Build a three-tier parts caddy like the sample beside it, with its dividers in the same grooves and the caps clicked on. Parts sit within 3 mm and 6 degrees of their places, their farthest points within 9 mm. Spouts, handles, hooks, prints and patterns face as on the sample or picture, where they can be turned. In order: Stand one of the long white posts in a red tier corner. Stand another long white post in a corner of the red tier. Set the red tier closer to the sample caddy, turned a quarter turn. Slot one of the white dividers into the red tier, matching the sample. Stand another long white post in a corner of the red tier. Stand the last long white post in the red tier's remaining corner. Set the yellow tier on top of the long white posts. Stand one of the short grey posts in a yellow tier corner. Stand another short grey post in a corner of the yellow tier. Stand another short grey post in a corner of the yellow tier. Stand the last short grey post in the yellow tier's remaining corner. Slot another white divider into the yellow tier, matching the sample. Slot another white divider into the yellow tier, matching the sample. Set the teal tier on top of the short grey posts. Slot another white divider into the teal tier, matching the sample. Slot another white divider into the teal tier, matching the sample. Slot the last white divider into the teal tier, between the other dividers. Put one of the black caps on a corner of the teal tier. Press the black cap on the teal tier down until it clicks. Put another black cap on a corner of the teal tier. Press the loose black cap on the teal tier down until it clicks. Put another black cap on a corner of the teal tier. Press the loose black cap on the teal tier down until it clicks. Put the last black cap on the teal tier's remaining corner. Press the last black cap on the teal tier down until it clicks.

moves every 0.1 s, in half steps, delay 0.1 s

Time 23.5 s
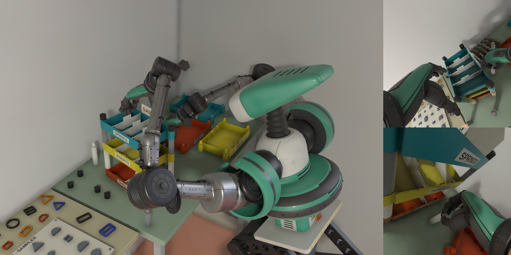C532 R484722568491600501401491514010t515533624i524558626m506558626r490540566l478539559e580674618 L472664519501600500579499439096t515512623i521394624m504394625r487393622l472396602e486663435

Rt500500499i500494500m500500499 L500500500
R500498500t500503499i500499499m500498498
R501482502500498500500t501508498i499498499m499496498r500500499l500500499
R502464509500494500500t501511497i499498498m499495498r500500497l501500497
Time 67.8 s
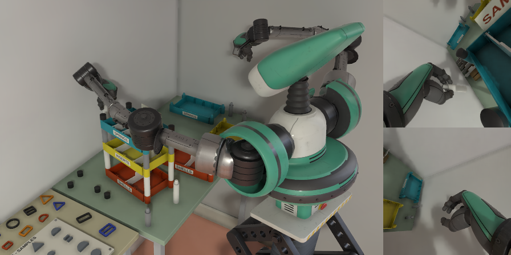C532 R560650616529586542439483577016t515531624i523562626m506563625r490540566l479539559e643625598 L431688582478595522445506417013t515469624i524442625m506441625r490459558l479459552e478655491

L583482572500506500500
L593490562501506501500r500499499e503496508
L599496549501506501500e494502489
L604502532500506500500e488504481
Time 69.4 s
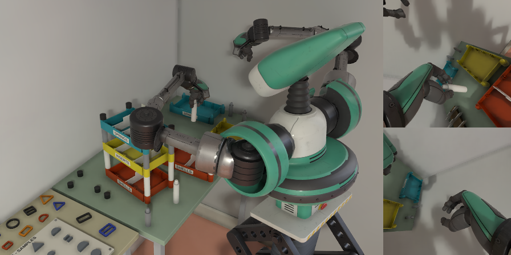C532 R560650616529586542439483577016t515531624i523562626m506563625r490540566l479539559e643625598 L517694594481595526431506428013t515469624i524442625m506441625r490458556l478459551e477654488

L590508436500506500500e494486483
L582510426499508499500e489488474
L575516422499508499500
L563528430
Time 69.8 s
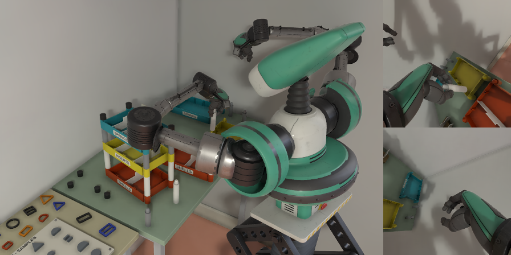C532 R560651616529586542439483577016t515531624i523562626m506563625r490540566l479539559e643625598 L532696582482595526428506431013t515469624i524442625m506441625r490458556l478459551e476652485

L549544442500504500500
L535562459499506499500
L522568474499506499500
L512562487
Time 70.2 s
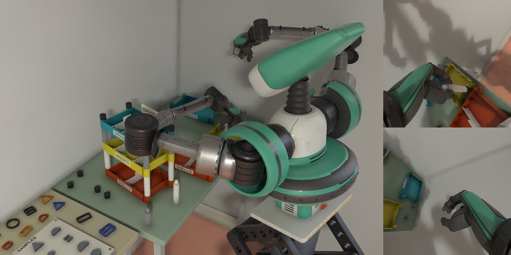C532 R560650616528586542439483577016t515531624i523562626m506563625r490540566l479539559e643625598 L542708571483595527426506434013t515469624i524442625m506441625r490458556l478459551e474658481

L505546494
L501524499e500506500
hold
hold
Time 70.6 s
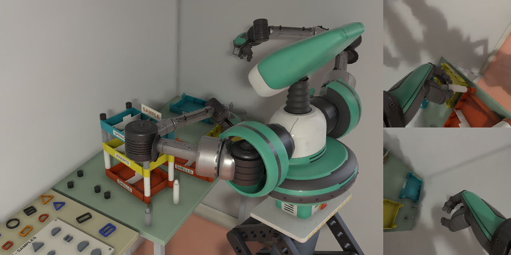C532 R560650616529586542439483577016t515531624i523562626m506563625r490540566l479539559e643625598 L543714570484595527425506434013t515469624i524442625m506441625r490458556l478459551e474661481

hold
L500504500496500499500
L501508501493500499500
L501514501
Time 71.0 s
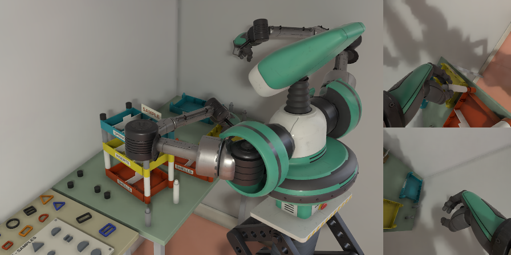C532 R560650616529586542439483577016t515531624i523562626m506563625r490540566l479539559e643625598 L543715570484595525425505434013t515469624i524442625m506441625r490458556l478459551e475660482

L500518500
L501522499
L501520499
L500518497
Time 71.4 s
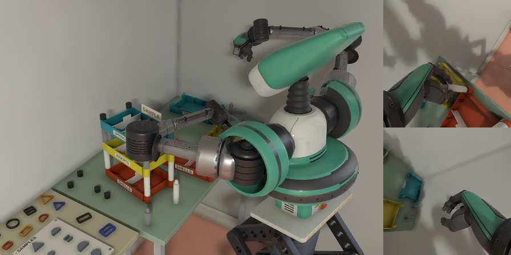C532 R560650616528586542439483577016t515531624i523562626m506563625r490540566l479539559e643625598 L543718570484596524425505434012t514469624i524442625m506441625r490458556l478459551e475662483

hold
hold
hold
L497504500t502494498i499503499m500503499
L497498500t501500500i500501500m500501500
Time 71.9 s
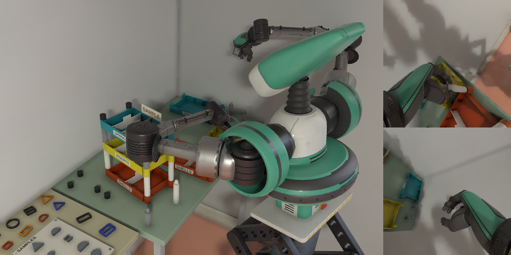C532 R560650616529586542439483577016t515531624i523562626m506563625r490540566l479539559e643625598 L543718570484596524425504434013t514469624i524442625m506441625r490458556l478459551e475662483

Lt500501500i500499500m500499500
L499498501t500501500i500498500m500498500
Lt500501500i500497500m500497500
L499496501t500502500i500497500m500497500
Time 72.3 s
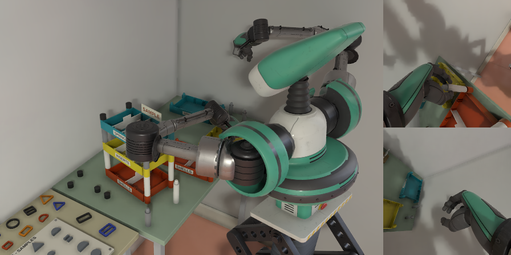C532 R560650616529586542439483577016t515531624i523562626m506563625r490540566l479539559e643625598 L543718570484596524425504434017t514472624i524440625m506439625r490458556l478459551e475662483

L500486500t500506500i500492500m500492500r500501503l500501501
L500474500t500505500l501502505
L500462500497502497500t501502500r500503504
L500456500494502495500i500498500r500501506l500501503
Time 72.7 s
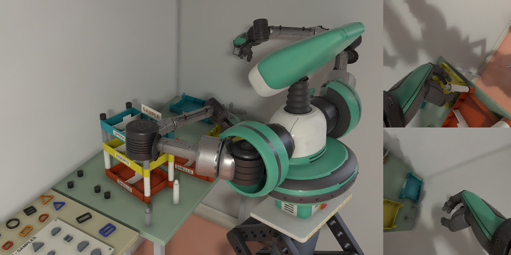C532 R560650616529586542439483577016t515531624i523562626m506563625r490540566l479539559e643625598 L543715570484596524425504434029t514476624i524433625m506432625r490459559l479460554e475661483

L496456502488504486500l500500502
L494462503481508479500l500500502
L494470503476510475500r500500502
L497480503478510477500r500500502l500500502e503508511
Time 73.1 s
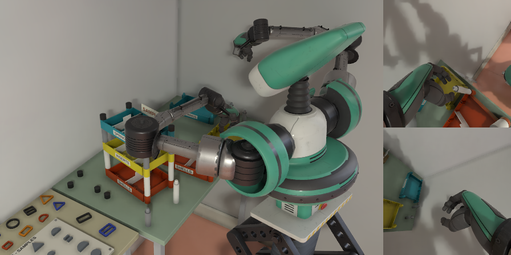C532 R560650616528586542439483577016t515531624i523562626m506563625r490540566l479539559e643625598 L542706570498599513423506437029t515476624i524431625m506431625r490460565l478461558e475658483

L497500503485506484500
L499516501491504489500
L500516500l501500501
hold
